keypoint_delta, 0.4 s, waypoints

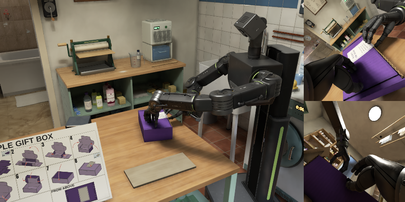R 75 682 1325, -85 38 -38, -34 -93 -15, 26, tips 13 20 105, 18 59 106, 3 59 105, -11 59 102, -23 61 91. L -6 679 1236, -1 100 0, 33 1 -94, 36, tips 12 -15 104, 18 -63 105, 3 -63 105, -11 -64 103, -23 -66 92. Base. Camera 765, -1 41 91, 100 3 0

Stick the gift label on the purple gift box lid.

R497498499501504501498496499t500500500r500500500l500500500 L501506500498500504502500496t502499501m501501502r500500500l500500500 B500500500
